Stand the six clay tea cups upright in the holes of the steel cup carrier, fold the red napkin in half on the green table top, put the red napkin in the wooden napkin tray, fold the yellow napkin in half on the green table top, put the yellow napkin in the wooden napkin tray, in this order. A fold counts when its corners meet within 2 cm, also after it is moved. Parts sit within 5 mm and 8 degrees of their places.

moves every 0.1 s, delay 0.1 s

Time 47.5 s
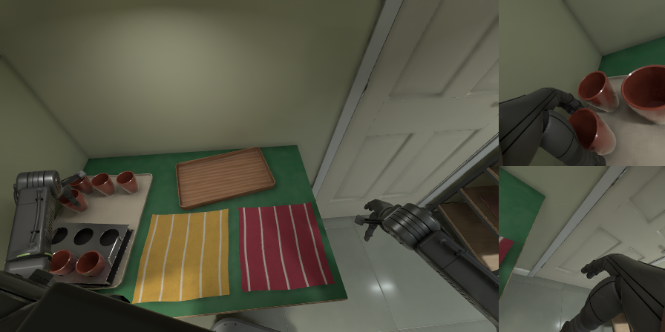C549 R582639318500600500538500592081t513489603i520589604m505590605r491533556l482533550e611593230 L352649345500600500579500439055t513495605i520428605m505427605r492467555l482468550e401606261 E514550

Lt500492500i500505500m500505500
Lt500499500i500501500m500500499
Lt500494500i500502500m500502499r500499499l500499499
Lt500489500i499505500m500505499r500500497l500500498
L501498499t501488499
L501493499t501488499i499507499m500507499l501500498
L501484499r500500498l501500498
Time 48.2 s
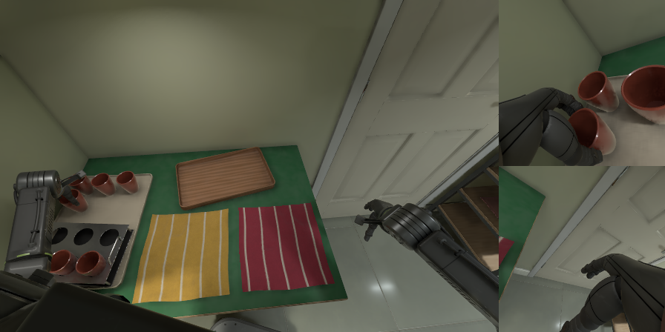C549 R582639318500600500538500592081t513489603i520589604m505590605r491533556l482533550e611593230 L352648345500600500579500439048t513492605i520431606m505431605r492467553l482467548e401606261 E514550

L500471498r500500498
L500461495500501501500m500506499r500500498l500500498
L500461481500507500500
L501468465500513500500i500506500r500500498l500500498
L501480450500519500500
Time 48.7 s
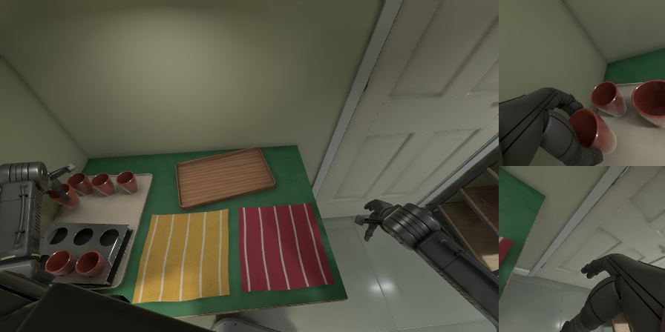C549 R582639318500600500538500592081t513489603i520589604m505590605r491533556l482533550e611593230 L352636340500600501575501434048t513493605i520432605m505431605r492467550l482467545e397604255 E514550

L501490440500523500500
L501496436499525500500r500499498l500499499
L501499435499525500500
L500500435499525500500
L500501435500524500500
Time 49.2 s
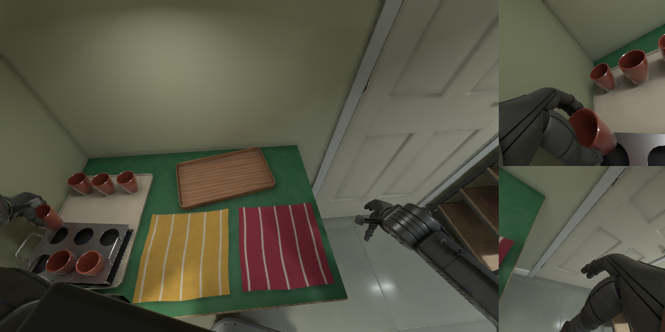C549 R582639318500600500538500592081t513489603i520589604m505590605r491533556l482533550e611593230 L352634317500600500550500414048t513492605i520432605m505431605r492466548l482466544e397602231 E514550

L500501439500523500500r499499499l500499499
L499500445500520500500
L499500457500516500500
L500500469500512500500
L500500481
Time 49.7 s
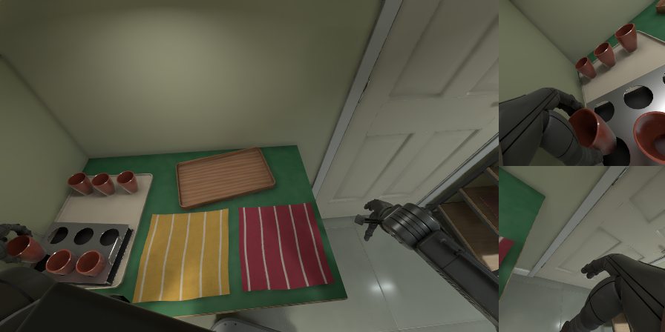C549 R582639319500600500538500592081t513489603i520589604m505590605r491533556l482533550e611593231 L352634298499600500528500404048t513492605i520432605m505431605r491465547l482465543e400598217 E514550

L500500490
hold
hold
hold
L501506500
L501514500
